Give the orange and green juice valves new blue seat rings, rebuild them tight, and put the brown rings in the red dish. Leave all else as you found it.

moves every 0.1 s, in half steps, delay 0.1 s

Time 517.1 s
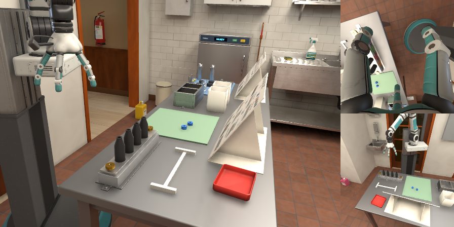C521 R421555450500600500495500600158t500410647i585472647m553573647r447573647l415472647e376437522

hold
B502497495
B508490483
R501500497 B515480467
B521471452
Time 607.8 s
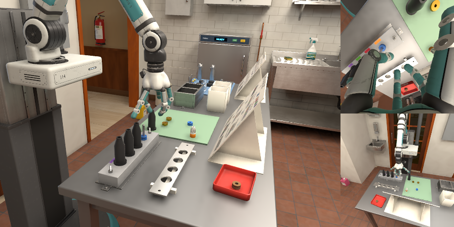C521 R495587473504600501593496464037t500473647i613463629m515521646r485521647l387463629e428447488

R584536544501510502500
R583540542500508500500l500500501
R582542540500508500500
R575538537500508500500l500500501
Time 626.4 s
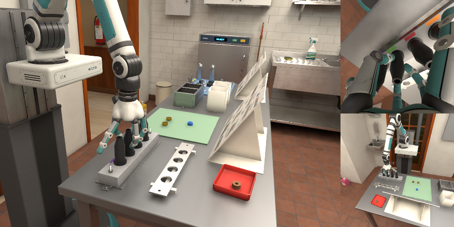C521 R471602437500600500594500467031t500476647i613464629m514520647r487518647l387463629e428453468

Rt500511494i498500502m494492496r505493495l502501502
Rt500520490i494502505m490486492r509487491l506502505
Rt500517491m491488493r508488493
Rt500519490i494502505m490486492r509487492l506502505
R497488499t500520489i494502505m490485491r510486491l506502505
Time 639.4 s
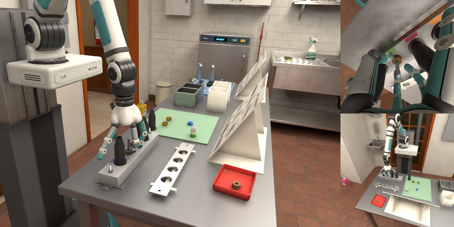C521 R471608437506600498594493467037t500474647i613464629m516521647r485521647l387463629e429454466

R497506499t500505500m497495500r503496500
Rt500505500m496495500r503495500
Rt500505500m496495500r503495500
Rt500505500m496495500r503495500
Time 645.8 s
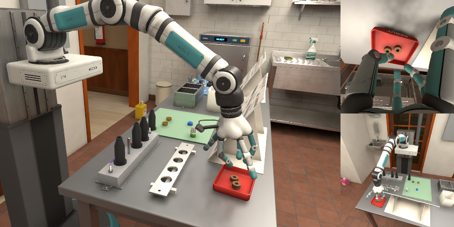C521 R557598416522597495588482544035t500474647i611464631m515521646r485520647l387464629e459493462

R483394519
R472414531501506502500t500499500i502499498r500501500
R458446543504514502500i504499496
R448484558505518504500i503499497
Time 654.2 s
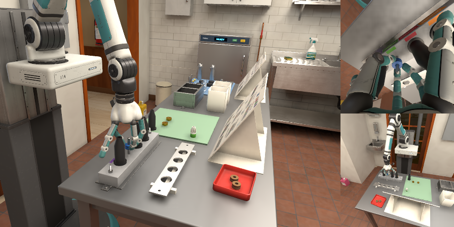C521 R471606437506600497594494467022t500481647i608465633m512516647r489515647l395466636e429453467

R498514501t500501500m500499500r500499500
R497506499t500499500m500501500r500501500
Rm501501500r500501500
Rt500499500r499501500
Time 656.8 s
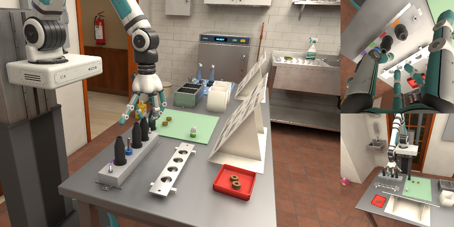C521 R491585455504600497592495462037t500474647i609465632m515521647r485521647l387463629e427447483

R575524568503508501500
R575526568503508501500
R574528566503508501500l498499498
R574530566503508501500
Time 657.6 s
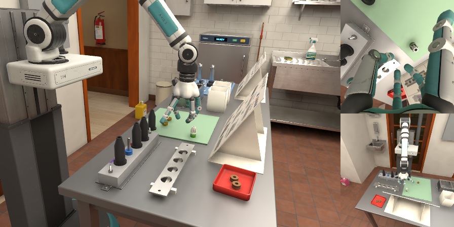C521 R522597483500600500587500451037t500474647i609465632m515521647r485521647l387463629e449463492

R535526533502500499500
R519518517l498499498
R506508506l498499498
hold
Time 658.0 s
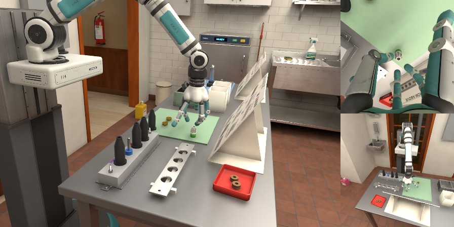C521 R531603491500600500587500451037t500474647i609465632m515521647r485521647l391465633e456471495

R497498499l496499496
hold
hold
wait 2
R497512499
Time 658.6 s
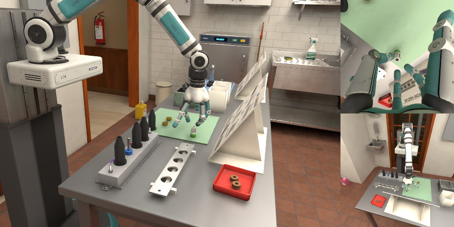C521 R531604491500600500587500451037t500474647i609465632m515521647r485521647l391465633e456471495

R497528499
R497544499
R499552498
R499544498
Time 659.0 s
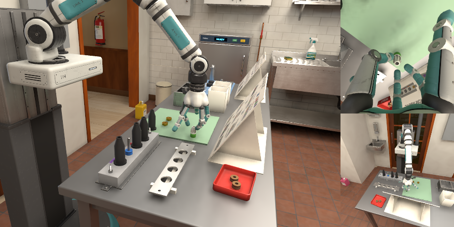C521 R531610491500600500587500451037t500474647i609465632m515521647r485521647l392465633e459475495

R497528499t500503500m499498500r501499500
R497512499t500506500m497495500r503496500
R497504499
Rt500506500m497495500r503496500
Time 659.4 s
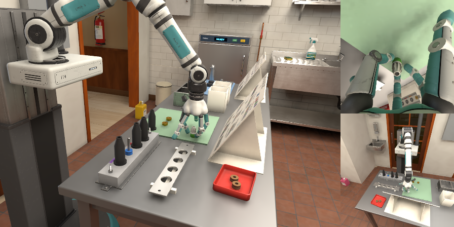C521 R532617491500600500587500451033t500476647i609465632m514520647r485520647l392465633e462480495

Rt500506500m497495500r503496500
Rt500506500m497495500r503496500
Rt500502500m498497500r503495500
R496496498t500504497i503499497m497497497r502497498
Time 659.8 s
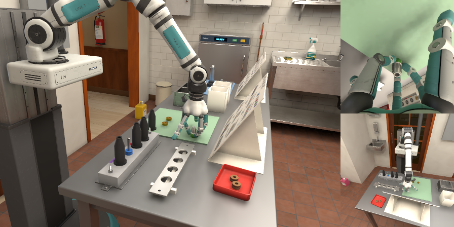C521 R532617491500600500587500451022t500482648i609465632m511515648r488516647l392465633e462480495

R496486498t500506496i500499500m497496497r503497497l499500499
R491474493i498501502m497497497l501500501
R472460477i497501502l502501502
R450452458t500505498i497501503l502500501
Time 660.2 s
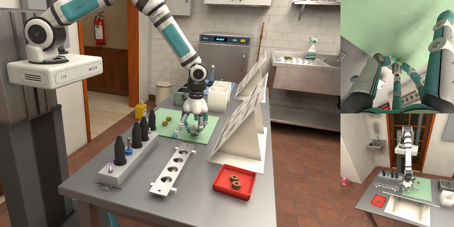C521 R531615491500600500587500451021t500483647i609464633m511515647r489516647l393465635e460478495

R437448444500498500500
R432448440498494501500i496501503l501500501
R429450438498492501500l504502503
R427452436501492502500
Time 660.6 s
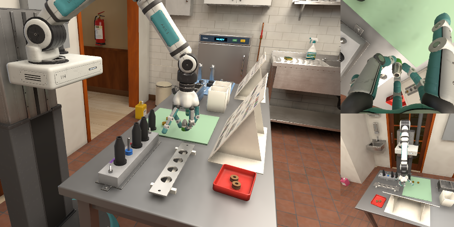C521 R517603478501600500589499454021t500483647i604466637m511515647r489516647l395466636e448462488

R427454436501492502500i498501501l502501502
R427456436498492501500i498501501l502500501
R426456437498494501500i498501501
R426456437501494502500i496501502l500500499
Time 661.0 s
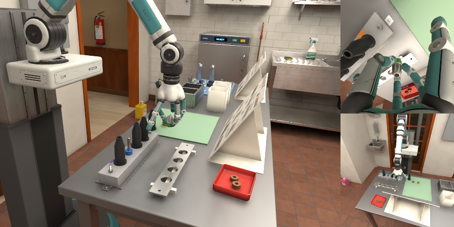C521 R502593464501600500591499459021t500483647i601467639m511515647r488516647l399467639e435452483

R426458434501494502500i497501502l501501501
R425460432498492501500l503501502
R424464433498490501500
R424472433498492501500l502500501
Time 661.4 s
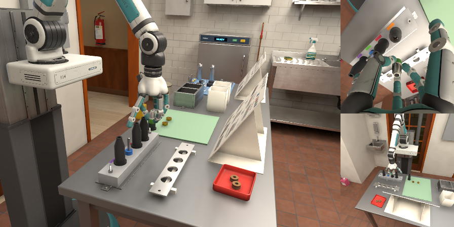C521 R488585452501600500593500463021t500483647i598468640m511515647r488516647l400468640e425447480

R430488439
R442504448
R463518468
R482522485
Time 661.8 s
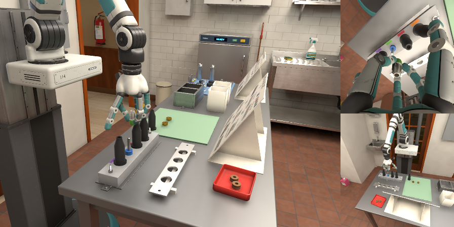C521 R473583439501600500594499467021t500483647i598468641m511515647r488516647l402468641e417444477

R494514497
hold
R498498501
hold
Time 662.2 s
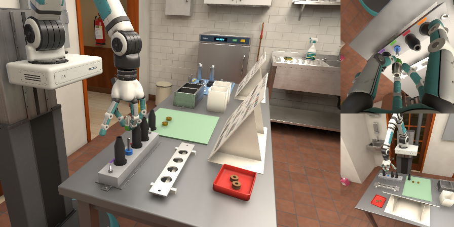C521 R471586437500600500594500466021t500483647i598468641m511515647r488516647l402468641e418445475

hold
hold
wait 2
R497514502
R498530504499498503500
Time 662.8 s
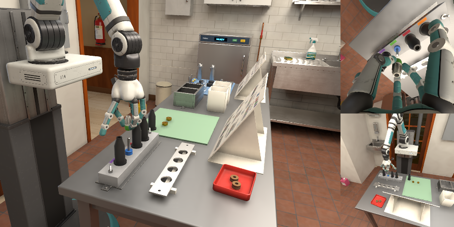C521 R471587437500600500594500466021t500483647i598468641m511515647r488516647l402468641e419445475

R498534504498498504500
R497530502
R497526502
R496526500
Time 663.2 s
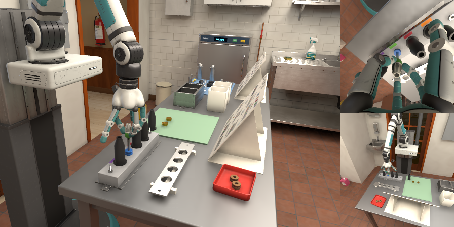C521 R471594438498600499594501467021t500483647i598468641m511515647r488516647l402468641e423448473

R497536499
R497546499
R498542501
R498530501t500503498m498497498
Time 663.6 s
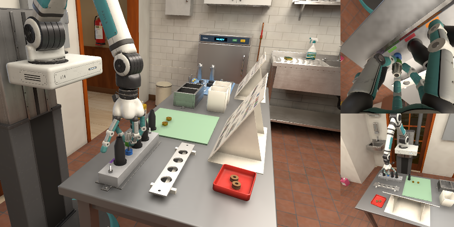C521 R471602438498600499594501467021t500483647i598468641m511515647r489516647l402468641e428452469

R497516499t500501499m499499499r501499499
R497508499t500499500m500501500r500501500
Rm500501500r499501500
Rt500499500m501501500
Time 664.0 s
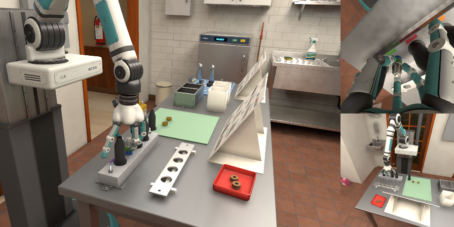C521 R471606438498600499594501467023t500482647i598468641m511516647r488517647l402468641e430454467

Rt500499500m501501500r499501500
Rt500497500m502503500r498503500
Rt500493500i505498497m504505500r496505500l495499497
Rt500493500i510497493l490497493
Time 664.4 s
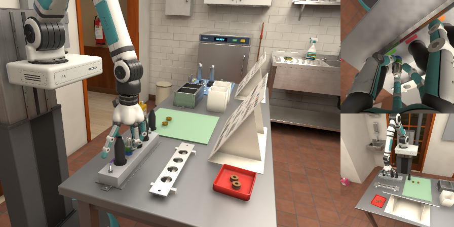C521 R471606438498600499594501467029t500479647i599468640m513518647r486519647l401468640e431454467

Ri511496491r498503500l489497491
Ri509497492r500501500l491497492
Ri506498495l494498495
Ri504499497r500499500l496499497
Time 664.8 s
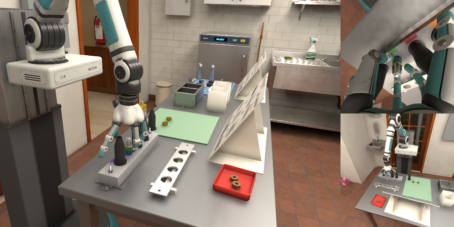C521 R471606438498600499594501467037t500474647i609464632m515521647r484522647l391464632e431454467

Rl498499498
R498496501i501500499
R498480501l499500499
R498460501
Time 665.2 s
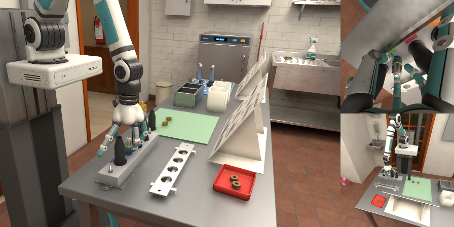C521 R471604438498600499594501467037t500474647i612464630m516521647r484521647l388463629e430453468

R498434501
R500414507
R505420536
R514438571
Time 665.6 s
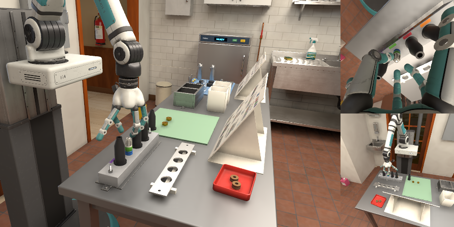C521 R471590439499600498594501467037t500474647i612464629m516521647r484521647l387463629e422447473

R521462595
R522480605
R523492610
R523498610503500498500
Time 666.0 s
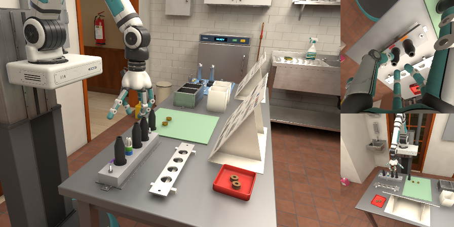C521 R476583460498600498594501467037t500474647i613464629m516521647r484521647l387463629e417442485

R523504610
R523508610
R524512611503500498500
R523516610
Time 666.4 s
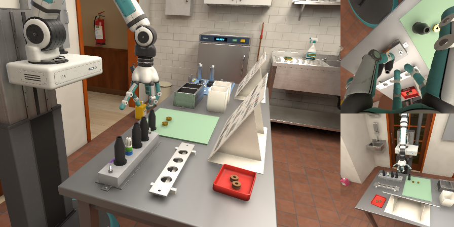C521 R481584484499600498594500467037t500474647i613464629m516521647r484521647l387463629e419441493

R519524600
R518530587
R513530557
R506528529
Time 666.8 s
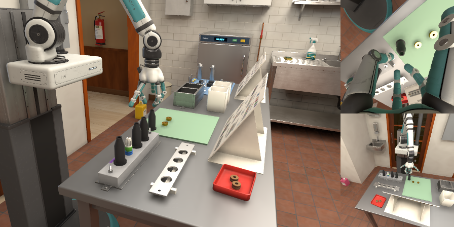C521 R486590505499600499594500467037t500474647i613464629m516521647r484521647l387463629e425444501

R501516509
hold
hold
hold
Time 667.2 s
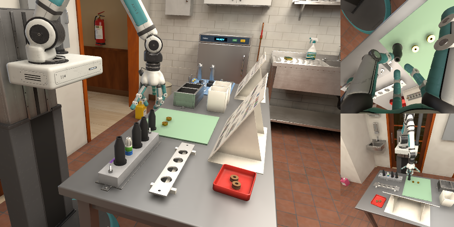C521 R486593507500600500594500467037t500474647i613464629m516521647r484521647l387463629e428446503

R497500499
hold
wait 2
R497506499
R497518499
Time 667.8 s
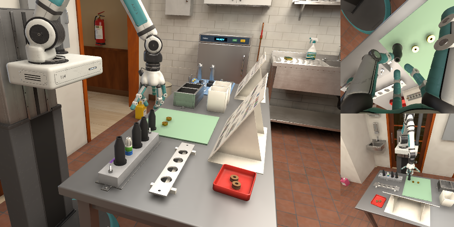C521 R486593507500600500594500467037t500474647i613464629m516521647r484521647l387463629e429446503

R497530499
R497536499
R497528499
R497516499t500503500m499498500r502499500
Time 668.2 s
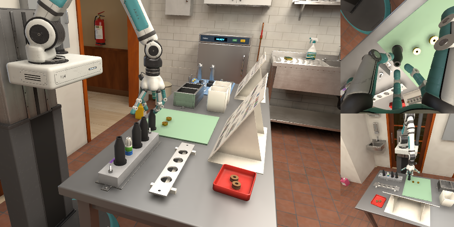C521 R486599507500600500594500467037t500474647i613464629m516521647r484521647l387463629e433449503

R497508499t500506500m497496500r503496500
R497504499m497496500r503496500
Rt500506500m496495500r503496500
Rt500506500m496495500r503496500
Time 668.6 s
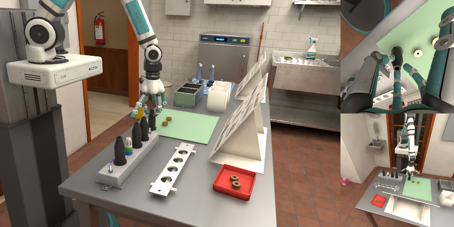C521 R486602507500600500594500467029t500479647i613464629m514518647r486519647l387463629e436451503

Rt500506500m496495500r503496500
Rt500505497m497496498r503496498
Rt500514491i496501504m493490493r507490493l504501504
Rt500522485i494502505m488484487r512484488l506502505
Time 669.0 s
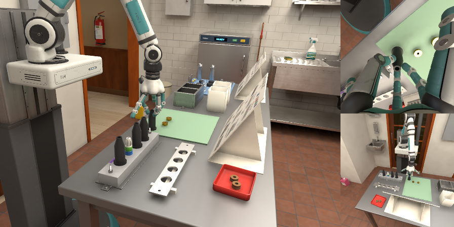C521 R486602507500600500594500467023t500482648i613464629m511516648r488517648l387463629e436451503

R497496499t500524484i494502505m487483486r513483487l506502505
R497482499t500522485i494502505m487483487l506502505
R497462495t500522486i494502505l506502505
R495434487i494502504l506502505
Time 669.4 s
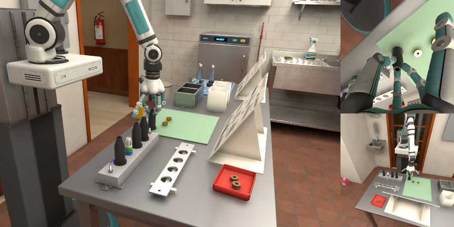C521 R486601507500600500594500467020t500484646i606466635m511515646r489516646l393466634e435450503

R492414475i494502504l506502504
R489410458i494502504m487484488l506502504
R483418440i493502504l505502503
R481430425i493502504l506502503
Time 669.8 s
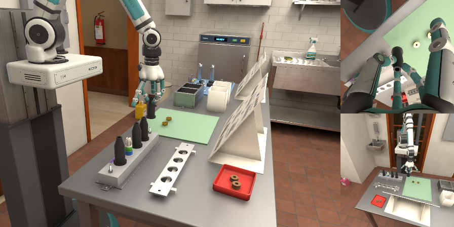C521 R485582500500600500594500467020t500484646i598468640m511515646r489516646l401468640e417441499

R480440414
R478452408i495502502l505501502
R476462405l505501502
R476472400
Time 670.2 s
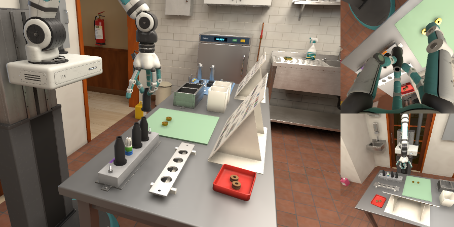C521 R481571484500600500594500467020t500484646i592470644m511515646r489516646l407470643e408438495

R477476398
R476482396
R476488396
R476498396
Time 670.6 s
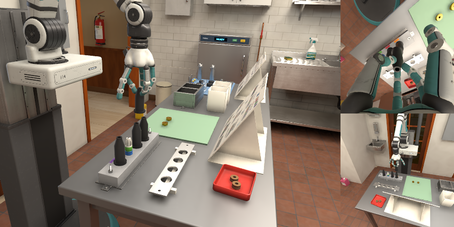C521 R476565460500600501594500467020t500484646i589471645m511515646r489516646l411471645e404437490

R476510400
R480528414
R485544435
R490542464
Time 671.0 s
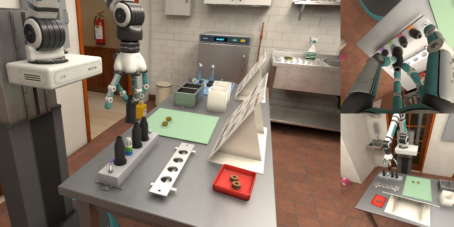C521 R472568442500600501594500467020t500484646i589471645m511515646r489516646l411471645e407439484

R495532487
R496516498t500518489i499500501m487486489r511484489
Rt500514492m489489492r509487491l501501501
hold
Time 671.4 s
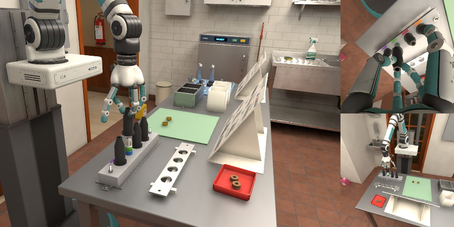C521 R471575437500600500594500467021t500483646i589471645m511515646r488516646l411471645e412441480

hold
Rm490489492
hold
hold
R498510501
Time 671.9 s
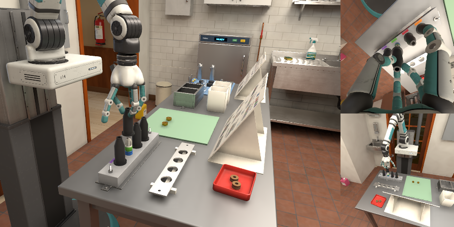C521 R471575437500600500594500467021t500483646i589471645m511515646r488516646l412472645e412441480

R499526503497500499500
R498540504
R497548502
R497548499
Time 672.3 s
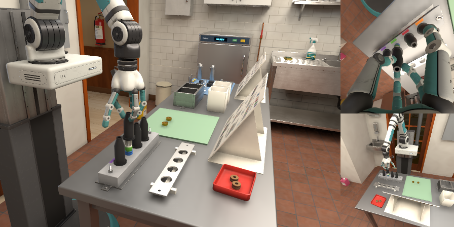C521 R471582438500600499594500467021t500483646i589471645m511515646r488516646l412472646e416443477

R497542499
R497530499
R497522502
R497520502t500517490m488487490r511486490
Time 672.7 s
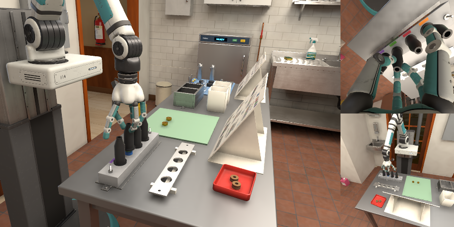C521 R471589438500600499594500467021t500483646i589471645m511515646r488516646l412472646e420446474

R497518499t500519489m487486489r512484489
Rt500521487m486484488r514483488
R497510499
hold
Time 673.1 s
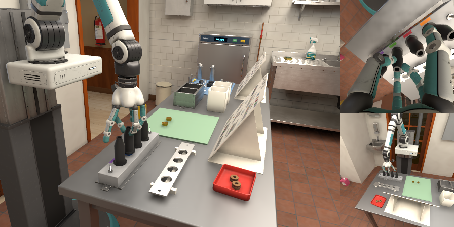C521 R471592438500600499594499467021t500483646i589471645m510515646r488516646l412472646e422447473

Rr514482487
R497504502
R497512502
R497518499
R497522499
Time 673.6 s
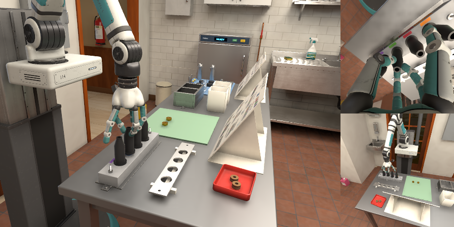C521 R471593438500600498594499467021t500483646i589471645m510515646r488516646l412472646e422447473

R497520499t500516491m489488491r511487491
Rt500506498m496496498r504495498
R498512501t500499500m500501500r500501500
hold
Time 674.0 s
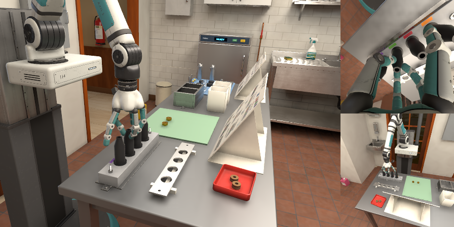C521 R471594438500600498594499467021t500483646i589471645m511515646r488516646l412472646e424448472

Rm500501500r500501500
R497506499t500500499m500501500
Rt500498500m501502500r499502500
Rt500493500i508497496m504505500r497505500l492497496
